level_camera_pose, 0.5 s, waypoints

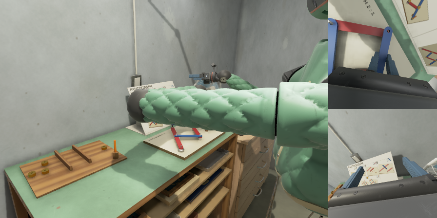R 202 163 1365, -92 7 40, 40 23 89, 110. L 122 403 1096, -34 93 16, -1 -17 99, 21. Camera 1345, 0 28 96, 100 0 0
R550541591408507540540523589110 L531601524466593516499483599021

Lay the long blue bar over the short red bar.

L530603524466593515499483599000
